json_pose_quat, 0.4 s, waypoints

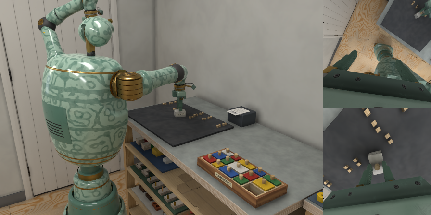R 620 -94 62, 1 -1 -100, -65 -76 0, 29. L 287 240 485, 10 0 -100, 0 -100 0, 110. Base. Camera -744 -1066 680, 73 59 -34, 63 -78 -1
{"right": {"position": [0.620, -0.094, 0.062], "rotation": [0.003, 0.937, -0.348, 0.009], "gripper": 0.029}, "left": {"position": [0.287, 0.240, 0.485], "rotation": [0.002, 0.999, 0.003, 0.048], "gripper": 0.110}, "base": [0.000, 0.000, 0.000]}

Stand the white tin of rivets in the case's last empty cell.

{"right": {"position": [0.620, -0.095, 0.062], "gripper": 0.000}, "left": {"position": [0.287, 0.240, 0.486]}}
